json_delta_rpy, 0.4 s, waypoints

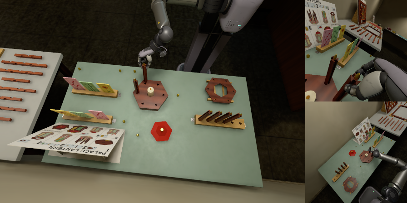R 419 -489 221, 38 0 -92, 1 -100 0, 9, tips 14 24 104, 13 54 105, 6 38 53, -8 36 47. Base. Camera 865 -401 865, -36 -3 -93, -11 99 1

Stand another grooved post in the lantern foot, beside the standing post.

{"arm": {"position": {"x": -0.4, "y": 0.4, "z": -6.8}, "rotation": {"roll": 0.2, "pitch": 0.0, "yaw": -0.3}, "grip": 0.00, "thumb": {"thumb_x": 1.2, "thumb_y": 11.0, "thumb_z": -3.0}, "index": {"index_x": 1.7, "index_y": -10.8, "index_z": -3.1}, "middle": {"middle_x": 0.0, "middle_y": 0.0, "middle_z": -0.1}, "ring": {"ring_x": 0.0, "ring_y": 0.1, "ring_z": 0.0}}}
